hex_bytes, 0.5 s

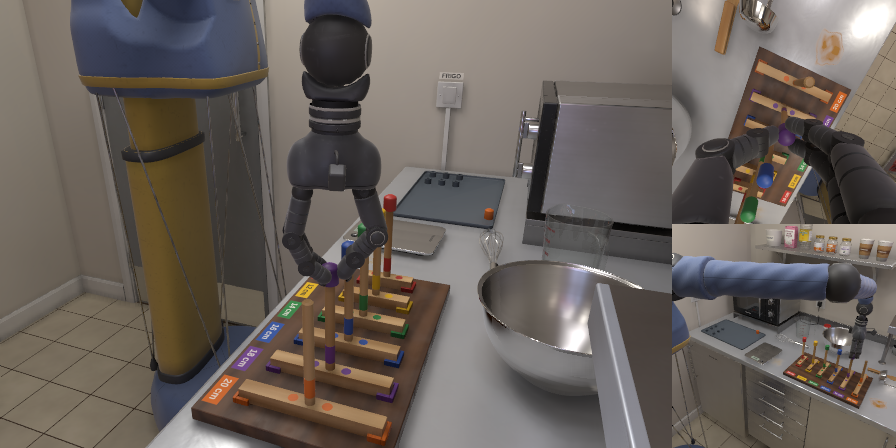R -5 294 579, -2 100 0, -100 -2 2, 7, tips 0 -17 175, 15 10 176, -15 16 177. Base. Camera 498, 0 38 93, 100 0 0

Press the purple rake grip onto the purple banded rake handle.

7FC80478A800800800FFF800800800800800800800800800800800800
